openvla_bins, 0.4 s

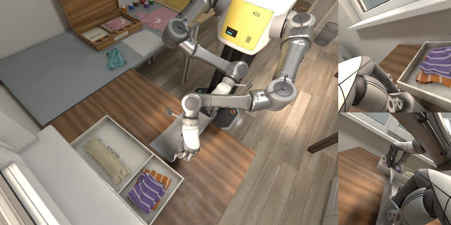R 224 -2 845, -19 78 60, -69 33 -64, 0, tips 18 47 133, 23 61 136, 6 60 135, -11 54 131. L 51 176 712, -24 65 72, -27 -76 59, 0, tips 18 -45 134, 23 -58 136, 6 -58 135, -11 -52 132. Base. Camera 774, 6 -56 -83

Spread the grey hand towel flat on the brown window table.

144 150 136 129 126 126 0 128 128 129 128 128 128 128 128 128 128 128 128 142 149 137 128 128 128 0 128 128 128 128 128 128 128 128 128 128 128 128 128 128 128
